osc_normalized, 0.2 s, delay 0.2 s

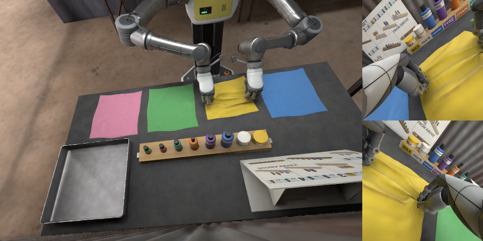R 645 -99 17, 1 0 -100, 100 0 1, 3, tips 17 44 134, 25 59 136, 6 67 134, -11 57 131. L 661 91 16, 1 0 -100, -100 0 -1, 0, tips 17 -38 133, 24 -48 133, 7 -50 135, -11 -52 132. Base. Camera 1176 -189 759, -50 -7 -86, 7 99 -12

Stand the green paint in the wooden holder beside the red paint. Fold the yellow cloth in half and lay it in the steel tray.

[0.000, 0.000, 0.000, 0.000, 0.000, 0.000, 1.00, 0.000, 0.000, 0.000, 0.000, 0.000, 0.000, 0.000, 0.000, 0.000, 0.000, 0.000, 0.000, 0.041, 0.000, 0.013, 0.000, 0.000, 0.000, 1.00, 0.000, 0.000, 0.000, 0.000, 0.000, 0.000, 0.000, 0.000, 0.000, 0.000, 0.000, 0.000, 0.000, 0.000, 0.000]
